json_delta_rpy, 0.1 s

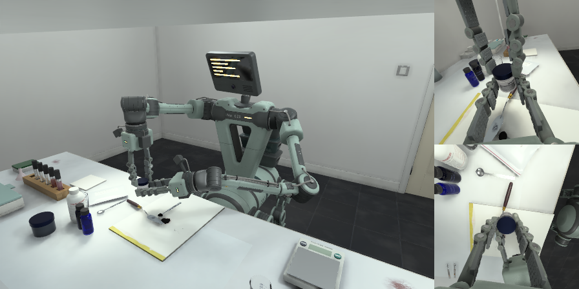R 671 -78 128, 0 0 -100, -99 12 0, 41. L 669 -70 87, 33 -91 -26, -94 -34 0, 34. Camera 1196 527 519, -81 -49 -34, -52 85 1

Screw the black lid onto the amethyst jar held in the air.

{"right": {"rotation": {"roll": 0.1, "pitch": 0.3, "yaw": -11.7}, "grip": 0.24}, "left": {"position": {"x": -0.1, "y": 0.3, "z": -0.1}, "rotation": {"roll": 0.0, "pitch": 0.0, "yaw": 1.5}, "grip": 0.19}}
